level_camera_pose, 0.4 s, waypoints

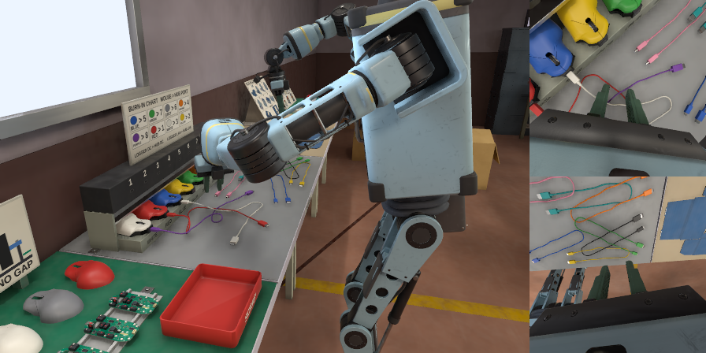R 65 284 1553, 15 99 -2, 9 0 100, 30. L -168 441 1100, -16 90 40, 93 0 36, 30. Base. Camera 526, 0 35 94, 100 1 0
R516571638515599498509500600030 L458610525484590540593500536030 B500500500

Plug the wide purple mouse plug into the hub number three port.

L474611547514591540594501466030
